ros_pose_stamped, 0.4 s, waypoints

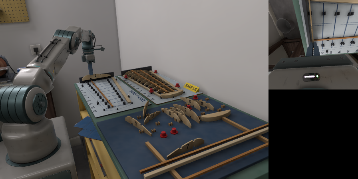R 383 626 63, -3 0 -100, 0 -100 0, 2. Base. Camera 161 -662 387, 34 88 -34, 92 -39 -7
pose: {position: {x: 0.3829, y: 0.6263, z: 0.0631}, orientation: {x: 1.000, y: 0.001, z: -0.016, w: 0.000}}
gripper: {position: 0.0021}
base: {forward: 0.0000, left: 0.0000, turn_left: 0.000}

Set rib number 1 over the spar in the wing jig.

pose: {position: {x: 0.3837, y: 0.6282, z: 0.0611}, orientation: {x: 1.000, y: 0.001, z: -0.016, w: 0.000}}
gripper: {position: 0.0000}
base: {forward: 0.0001, left: 0.0000, turn_left: 0.001}
